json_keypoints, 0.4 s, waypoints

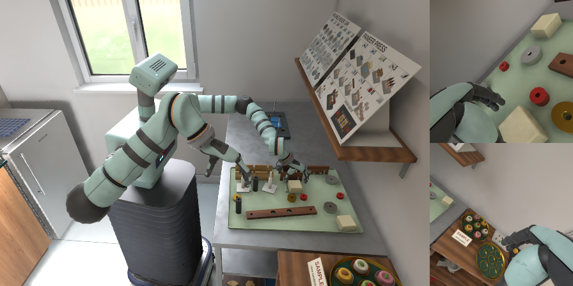R 456 -328 435, 0 0 -100, 100 0 0, 81, tips 13 -10 103, 18 89 104, 3 90 105. L 642 130 58, 0 0 -100, -96 -27 0, 69, tips 12 2 105, 21 -79 106, 6 -81 105. Base. Camera 586 -796 874, -26 78 -57, 96 29 -4
{"right": {"points": [456.3, -328.0, 555.5, 405.5, -328.0, 435.7, 506.1, -328.0, 435.3], "thumb": [12.6, -10.3, 103.3], "index": [17.8, 89.0, 104.3], "middle": [3.4, 89.6, 105.3]}, "left": {"points": [641.6, 129.9, 178.1, 599.2, 118.1, 57.9, 685.1, 142.1, 58.3], "thumb": [12.4, 1.7, 104.5], "index": [20.6, -79.5, 105.6], "middle": [5.7, -80.7, 105.4]}, "base": [0.0, 0.0, 0.000]}

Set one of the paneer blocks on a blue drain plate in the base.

{"right": {"points": [456.2, -327.9, 555.6, 405.3, -327.9, 435.8, 505.9, -327.9, 435.4]}, "left": {"points": [641.7, 130.6, 152.5, 599.1, 118.3, 32.3, 685.1, 143.2, 32.7], "index": [20.5, -79.7, 105.5], "middle": [5.7, -80.5, 105.4]}}
